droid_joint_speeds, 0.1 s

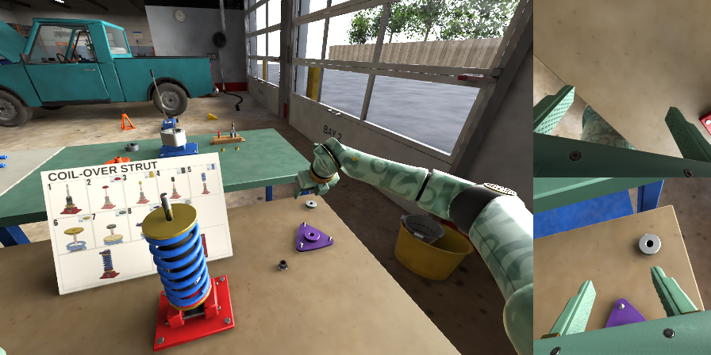R joints 82 65 -64 86 -144 81 15, 653 -484 116, 49 -17 -85, -29 -96 2, 68. L joints 118 53 -103 113 127 -101 111, 501 239 138, 0 0 -100, 35 -94 0, 110. Torso joints 179. Base. Head -33 30. Camera 218 -49 516, 73 -47 -50, -54 -84 0

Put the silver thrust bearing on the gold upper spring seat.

[-0.04, -0.33, 0.00, -0.85, -0.09, -0.17, 0.12, 0.38, 0.00, 0.00, 0.00, 0.00, 0.00, 0.00, -0.01, 0.00, 0.000, 0.000, 0.000, 0.00, 0.00, 0.00]
